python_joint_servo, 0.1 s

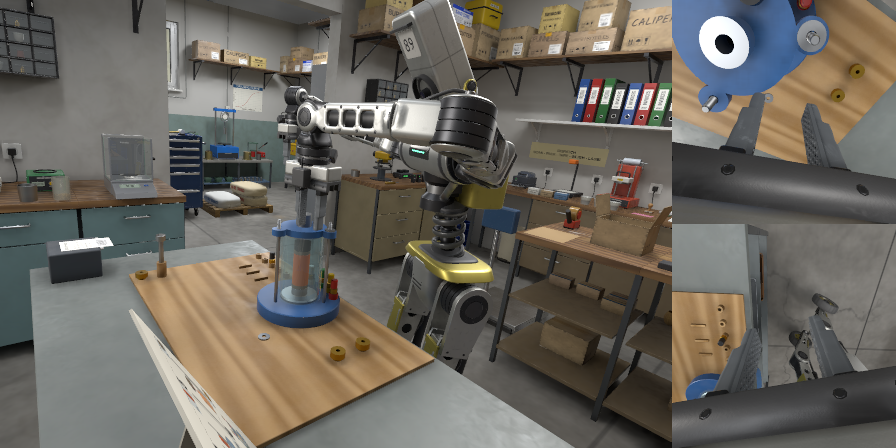R joints 106 70 -87 104 -79 107 -94, 400 -349 1151, 0 0 -100, -76 -65 0, 47. L joints 110 48 -103 105 -77 88 96, 430 201 1092, 0 0 -100, -64 77 0, 36. Torso joints 484. Base. Camera 573 960 1301, -25 -93 -26, -97 23 9
right.servo_j([1.857, 1.221, -1.512, 1.817, -1.387, 1.861, -1.646])
right.gripper.move(0.047)
left.servo_j([1.914, 0.833, -1.801, 1.840, -1.340, 1.536, 1.670])
left.gripper.move(0.036)
torso.move(0.484)
base.move(0.000, 0.000, 0.000)

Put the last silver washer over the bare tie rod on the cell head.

left.servo_j([1.843, 0.819, -1.824, 1.706, -1.394, 1.495, 1.549])
